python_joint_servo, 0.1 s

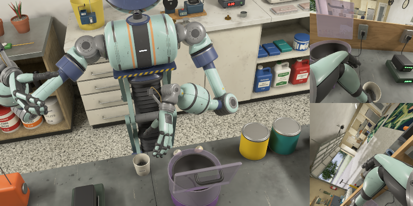R joints 50 51 6 109 -93 71 -90, 536 -298 1442, 25 97 -3, 96 -25 -15, 96, tips 15 -12 123, 21 106 124, 4 106 125, -13 107 122. L joints 31 21 -53 136 10 -90 92, 435 -34 1050, 13 -62 -77, -98 -21 0, 96, tips 15 12 123, 21 -105 124, 4 -106 125, -13 -106 122. Torso joints 497. Camera 1256 -70 1925, -77 7 -64, 15 98 -8
right.servo_j([0.872, 0.892, 0.101, 1.909, -1.620, 1.231, -1.565])
right.gripper.move(0.096)
right.move_thumb(0.015, -0.012, 0.123)
right.move_index(0.021, 0.106, 0.124)
right.move_middle(0.004, 0.106, 0.125)
right.move_ring(-0.013, 0.107, 0.122)
left.servo_j([0.546, 0.369, -0.918, 2.370, 0.180, -1.575, 1.613])
left.gripper.move(0.096)
left.move_thumb(0.015, 0.012, 0.123)
left.move_index(0.021, -0.105, 0.124)
left.move_middle(0.004, -0.106, 0.125)
left.move_ring(-0.013, -0.106, 0.122)
torso.move(0.497)

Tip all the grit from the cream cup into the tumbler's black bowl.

left.servo_j([0.510, 0.351, -0.956, 2.323, 0.118, -1.521, 1.615])
left.gripper.move(0.093)
left.move_thumb(0.015, 0.007, 0.124)
left.move_index(0.021, -0.101, 0.125)
left.move_middle(0.004, -0.101, 0.125)
left.move_ring(-0.013, -0.102, 0.122)
